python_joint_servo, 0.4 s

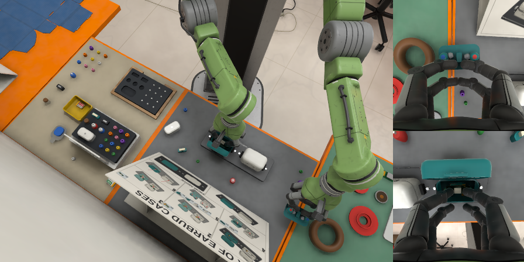R joints -24 -13 50 64 136 125 -85, 447 -37 37, 0 0 -100, -43 -90 0, 16, tips 18 -16 146, 18 16 146, -18 16 147, -18 -17 147. L joints 4 9 55 27 35 -89 86, 650 197 64, 28 -14 -95, -43 -90 0, 4, tips 19 11 131, 18 -10 131, -18 -6 130, -18 6 130. Torso joints 780. Base. Camera 741 -102 853, -35 -4 -94, -11 99 0
right.servo_j([-0.416, -0.232, 0.880, 1.110, 2.371, 2.184, -1.482])
right.gripper.move(0.016)
right.move_thumb(0.018, -0.016, 0.146)
right.move_index(0.018, 0.016, 0.146)
right.move_middle(-0.018, 0.016, 0.147)
right.move_ring(-0.018, -0.017, 0.147)
left.servo_j([0.067, 0.159, 0.956, 0.467, 0.618, -1.557, 1.501])
left.gripper.move(0.004)
left.move_thumb(0.019, 0.011, 0.131)
left.move_index(0.018, -0.010, 0.131)
left.move_middle(-0.018, -0.006, 0.130)
left.move_ring(-0.018, 0.006, 0.130)
torso.move(0.780)
base.move(0.000, 0.000, 0.000)

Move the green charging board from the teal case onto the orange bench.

right.servo_j([-0.416, -0.232, 0.878, 1.110, 2.373, 2.182, -1.482])
right.gripper.move(0.007)
right.move_thumb(0.018, -0.013, 0.147)
right.move_index(0.018, 0.011, 0.146)
right.move_middle(-0.018, 0.007, 0.147)
right.move_ring(-0.018, -0.009, 0.147)
left.gripper.move(0.000)
left.move_thumb(0.019, 0.007, 0.129)
left.move_index(0.020, -0.004, 0.127)
left.move_middle(-0.018, -0.002, 0.128)
left.move_ring(-0.018, 0.002, 0.127)
